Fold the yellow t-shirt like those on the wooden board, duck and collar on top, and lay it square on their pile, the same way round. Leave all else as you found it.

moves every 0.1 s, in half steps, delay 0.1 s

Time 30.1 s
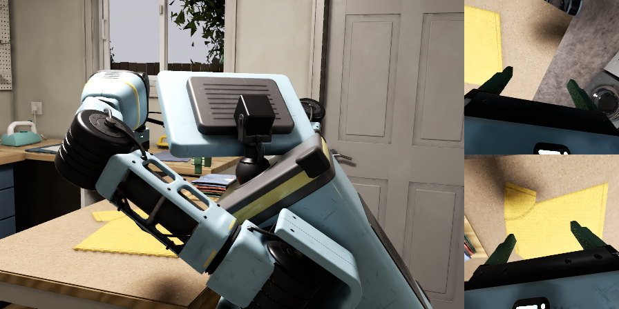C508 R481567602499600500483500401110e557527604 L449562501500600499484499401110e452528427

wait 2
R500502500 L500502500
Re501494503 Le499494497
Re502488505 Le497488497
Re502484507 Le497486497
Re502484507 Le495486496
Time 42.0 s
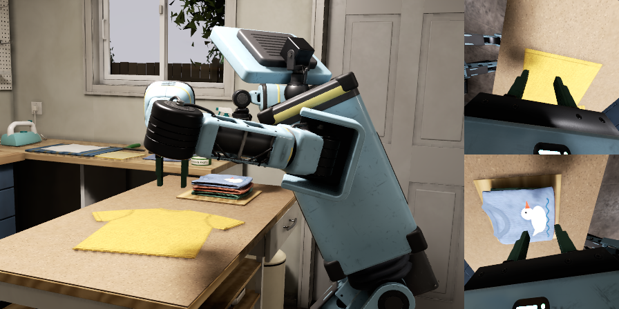C508 R509572711499600500599500484050e586515712 L466569546500600499401500515051e476524470

E594462
E617452
E624449
E614452
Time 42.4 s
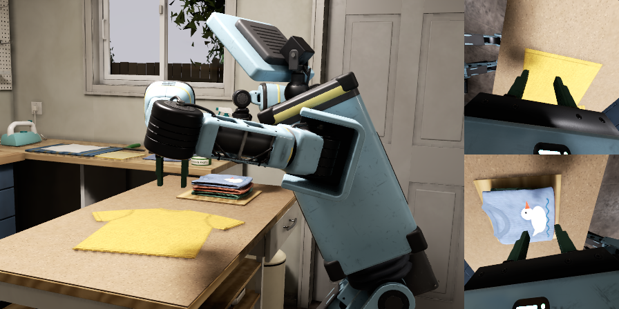C508 R509572711499600500599500484050e586515713 L466569546500600499401500515051e476524470

E588463
E552478
hold
hold
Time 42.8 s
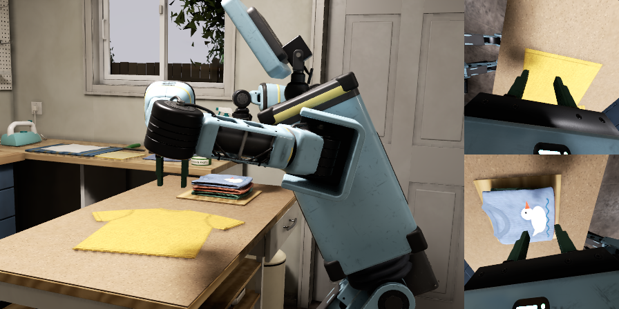C508 R509572711499600500599500484050e586515713 L466569546500600499401500515051e476524470

hold
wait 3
E500503
E495522
E487549
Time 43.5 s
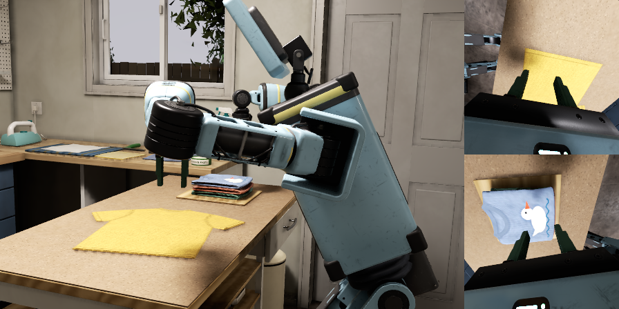C508 R509572711499600500599500484050e586515713 L466569546500600499401500515051e476524470

E481574
E479579
E484562
hold
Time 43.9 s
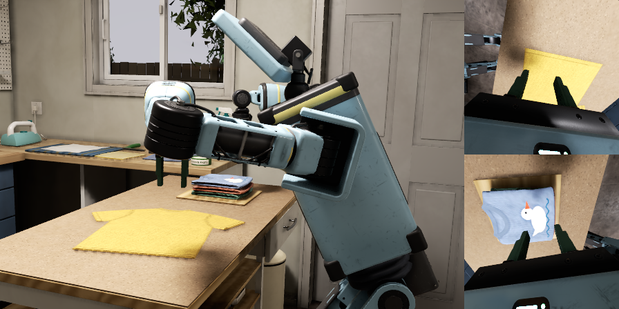C508 R509572711499600500599500484050e586515713 L466569546500600499401500515051e476524470

hold
hold
hold
hold
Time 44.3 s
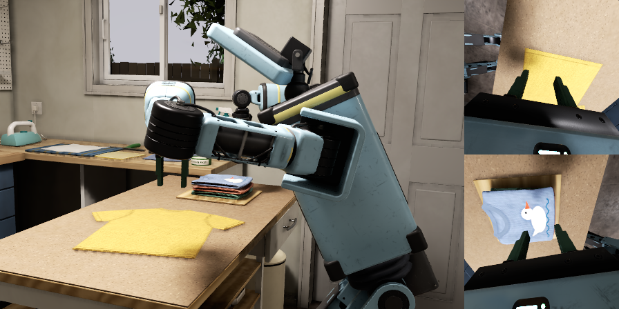C508 R509572711499600500599500484050e586515713 L466569546500600499401500515051e476524470

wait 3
R498506494498502501500
R496514486496506499500e495516505
R493520479494508500500e492530510
R488528470490512501500e488536511
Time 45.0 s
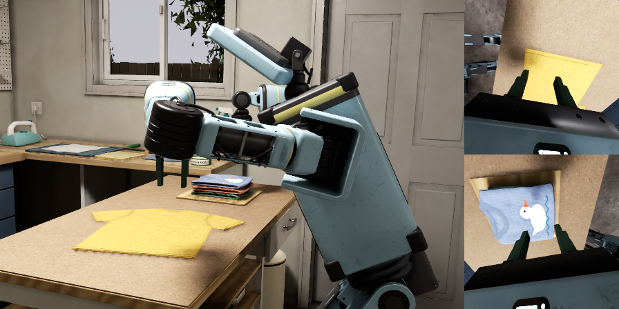C508 R509574709500600497598500481050e586516713 L466569546500600499401500515051e476524470

R485534458487514499500e485540512
R482538447487516497500e477550514
R478538438487516497500e471554514
R474540424486518495500e458560513
